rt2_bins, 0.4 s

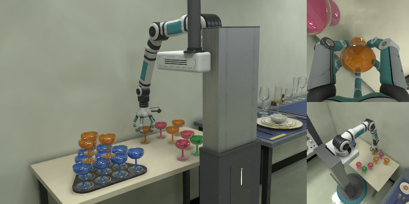R 608 -1 830, 0 0 -100, -4 100 0, 81, tips 0 -49 146, 46 -15 146, 28 39 146, -28 39 146, -45 -15 146. Base. Camera -978 1059 1398, 80 -57 -20, -59 -81 -3

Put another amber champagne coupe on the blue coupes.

0 128 129 136 128 128 128 151 128 131 127 124 129 127 125 125 127 130 125 127 132 129 127 128 128 128
